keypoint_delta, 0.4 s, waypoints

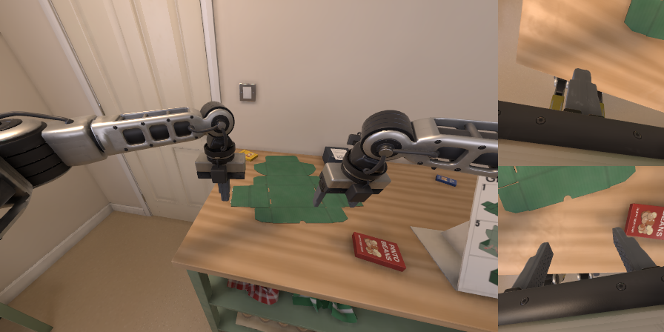R 214 303 299, 1 96 27, 100 0 -3, 79. L -64 314 333, 1 100 -1, 100 -1 -4, 0. Base. Head 2 33. Camera 488, 0 55 84, 100 0 0

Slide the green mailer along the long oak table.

R501500500500500500500500500 L501500500500500500500500500 B500500521
